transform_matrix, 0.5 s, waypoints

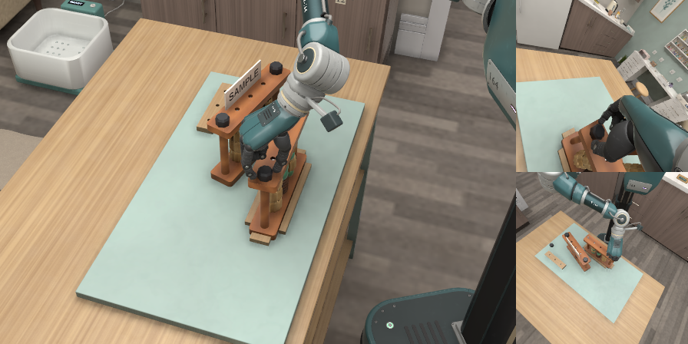R 497 -54 192, 0 0 -100, 100 10 0, 20, tips 14 22 125, 17 68 126, 7 45 69, -10 42 61, -22 41 56. Base. Camera 671 771 1064, -13 -68 -72, -98 20 0
matrix: -0.099 0.995 -0.003 0.497 0.995 0.099 0.001 -0.054 0.002 -0.002 -1.000 0.192; gripper: 0.020; thumb: 0.014 0.022 0.125; index: 0.017 0.068 0.126; middle: 0.007 0.045 0.069; ring: -0.010 0.042 0.061; little: -0.022 0.041 0.056
base: 0.000 0.000 0.000

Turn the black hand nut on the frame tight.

matrix: -0.090 0.996 -0.002 0.497 0.996 0.090 0.000 -0.055 0.000 -0.002 -1.000 0.192; gripper: 0.000; thumb: 0.002 0.036 0.124; index: 0.028 0.054 0.125; middle: 0.007 0.044 0.068; little: -0.021 0.041 0.055
